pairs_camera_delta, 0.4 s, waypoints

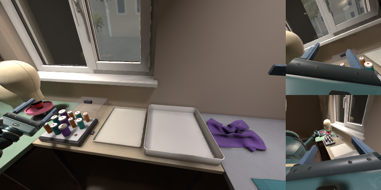R 251 -16 155, -87 -18 46, 48 -57 66, 110. L -468 53 448, 17 -68 72, 82 50 27, 86. Base. Camera 493, 0 -87 -50

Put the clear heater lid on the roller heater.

R: position x=+0 y=+0 z=+0 | L: position x=+35 y=-50 z=+130 rotation rx=-25.4 ry=+0.6 rz=-2.8 | base forward=+0 left=+0 turn_left=+0.0
